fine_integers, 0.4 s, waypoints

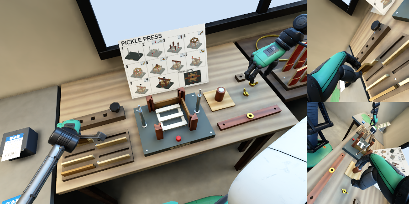R 494 -296 197, 0 0 -100, -4 100 0, 43, tips 15 18 125, 24 76 126, 6 76 126, -10 40 66, -22 39 60. L 463 463 143, 1 34 -94, -100 4 0, 4, tips 15 -37 124, 24 -56 126, 6 -56 125, -10 -41 59, -21 -40 54. Base. Camera 70 183 796, 59 -6 -81, -24 -97 -10
49415,-29607,19695,649,-31382,-35,4299,1510,1797,12470,2380,7602,12579,616,7591,12572,-975,3986,6595,-2151,3870,5983,46343,46271,14262,-19875,20662,3542,384,1451,-3720,12429,2390,-5595,12582,611,-5613,12543,-979,-4051,5933,-2116,-4027,5376,0,0,0

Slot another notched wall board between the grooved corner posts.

49430,-29629,19673,649,-31382,-36,4297,1520,1804,12472,2377,7605,12577,614,7594,12569,-980,3989,6593,-2113,3918,5951,46905,39362,24350,-16163,23400,2873,0,1606,-4728,12131,2258,-4979,12364,633,-5120,12264,-981,-4154,5715,-2124,-4127,5125,-9,4,1
